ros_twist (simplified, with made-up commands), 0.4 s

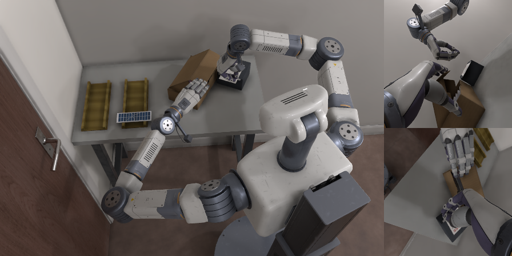R 542 -115 956, -7 -47 -88, 44 78 -45, 0, tips 16 43 123, 25 52 125, 6 50 125, -10 41 60, -22 41 55. L 557 47 913, 60 -56 -57, 1 72 -69, 96, tips 15 13 122, 21 -104 125, 4 -107 126, -13 -107 122, -28 -103 103. Base. Camera -284 435 2049, 52 -22 -83, -44 -90 -4

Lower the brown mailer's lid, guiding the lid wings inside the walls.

right_twist: {linear: {x: 0.005, y: 0.045, z: 0.025}, angular: {x: 0.03, y: -0.02, z: -0.53}}
right_gripper: {position: 0.000}
right_thumb: {thumb_x: 0.000, thumb_y: 0.000, thumb_z: 0.000}
right_index: {index_x: 0.000, index_y: 0.000, index_z: 0.000}
right_middle: {middle_x: 0.000, middle_y: 0.000, middle_z: 0.000}
right_ring: {ring_x: 0.000, ring_y: 0.000, ring_z: 0.000}
right_little: {little_x: 0.000, little_y: 0.000, little_z: 0.000}
left_twist: {linear: {x: 0.000, y: 0.000, z: 0.001}, angular: {x: 0.00, y: 0.00, z: 0.00}}
left_gripper: {position: 0.095}
left_thumb: {thumb_x: 0.000, thumb_y: 0.000, thumb_z: 0.000}
left_index: {index_x: 0.000, index_y: 0.000, index_z: 0.000}
left_middle: {middle_x: 0.000, middle_y: 0.000, middle_z: 0.000}
left_ring: {ring_x: 0.000, ring_y: 0.000, ring_z: 0.000}
left_little: {little_x: 0.000, little_y: 0.000, little_z: 0.000}
cmd_vel: {linear: {x: 0.000, y: 0.000}, angular: {z: 0.000}}
